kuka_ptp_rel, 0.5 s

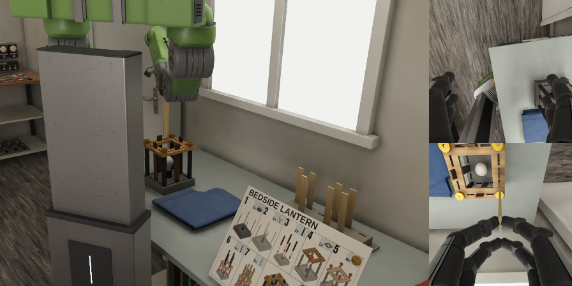R joints -34 50 28 36 113 138 99, 631 102 392, 22 -14 -97, 54 84 0, 0, tips 18 -7 146, 18 7 146, -18 5 145, -18 -4 146. L joints 30 -4 83 38 105 165 -146, 470 423 341, 0 -1 -100, 75 -66 0, 126, tips 18 74 147, 18 -74 147, -18 -74 147, -18 74 147. Torso joints 839. Base. Camera -1037 -604 826, 90 26 -34, 29 -95 4

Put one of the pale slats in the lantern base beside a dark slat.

R: PTP_REL {A1 0.04, A2 0.10, A3 -1.57, A4 0.12, A5 0.93, A6 -1.09, A7 0.98}
